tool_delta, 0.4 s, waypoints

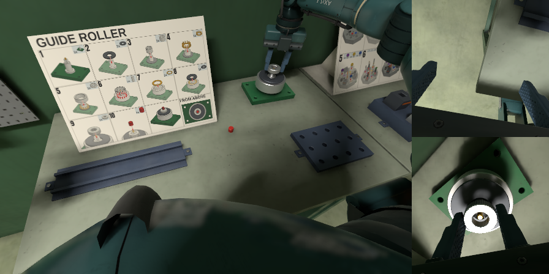R 232 360 587, 0 100 0, 98 0 -20, 41. L -416 320 79, 0 100 0, 96 0 29, 110. Base. Head -17 52. Camera 466, 0 78 62, 100 0 0

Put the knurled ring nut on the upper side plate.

R500499516500500500490 L500500500 B500500500
